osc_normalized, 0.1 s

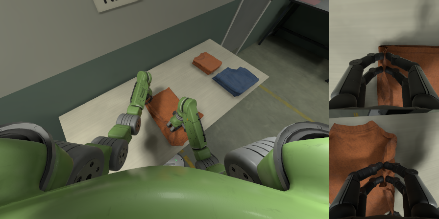R 320 -57 98, -14 22 -97, -49 83 26, 0, tips 19 -9 144, 18 6 142, -18 8 143, -18 -7 143. L 561 148 44, -6 9 -99, 55 -83 -11, 0, tips 18 9 144, 18 -7 142, -18 -8 143, -18 8 143. Base. Head 0 63. Camera 96 0 810, 45 0 -89, 0 -100 0

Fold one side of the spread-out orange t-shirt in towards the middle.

[0.018, -0.028, -0.017, 0.021, 0.020, -0.015, 1.00, 0.000, 0.000, 0.000, 0.000, 0.000, 0.000, 0.000, 0.000, 0.000, 0.000, 0.000, 0.000, 0.011, -0.018, -0.004, 0.012, 0.014, -0.002, 1.00, 0.000, 0.000, 0.000, 0.000, 0.000, 0.000, 0.000, 0.000, 0.000, 0.000, 0.000, 0.000, 0.000, 0.000, 0.000, 0.000, 0.000]
